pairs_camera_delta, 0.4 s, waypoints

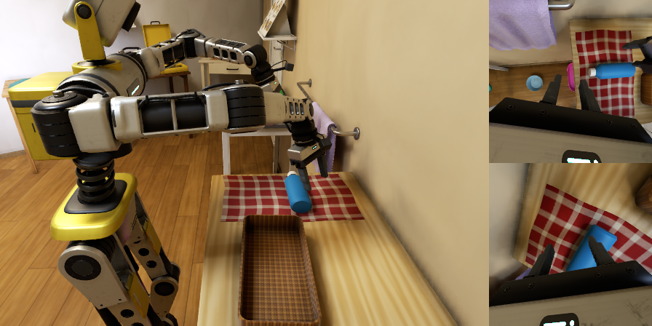R 204 47 911, 29 87 40, -74 47 -48, 65. L 127 -159 1061, 45 84 30, -26 45 -86, 35. Base. Camera 553, -1 -88 -47

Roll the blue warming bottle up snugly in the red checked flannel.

R: position x=+21 y=+6 z=-10 rotation rx=-4.2 ry=-11.4 rz=-11.1 grip=-3 | L: position x=+46 y=+40 z=+4 rotation rx=-0.7 ry=+2.5 rz=-1.6 grip=-3 | base forward=+0 left=+0 turn_left=+0.0
